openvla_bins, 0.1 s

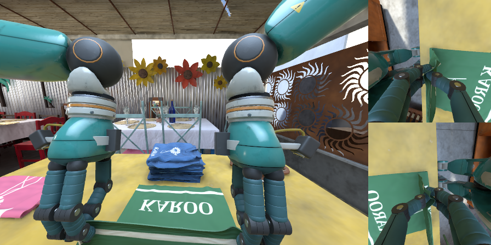R 86 146 158, -3 100 -9, -4 -9 -99, 0, tips 0 -5 146, 12 -1 146, -12 3 146. L -139 141 169, -1 99 -10, 5 10 99, 0, tips 0 0 144, 12 -4 147, -12 -4 147. Base. Head 0 10. Camera 1099, 0 -99 -17

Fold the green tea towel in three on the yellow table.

128 128 121 131 128 128 0 128 128 128 128 128 128 128 128 128 128 130 121 131 128 128 0 128 128 128 128 128 128 128 128 128 128 128 128 128 128
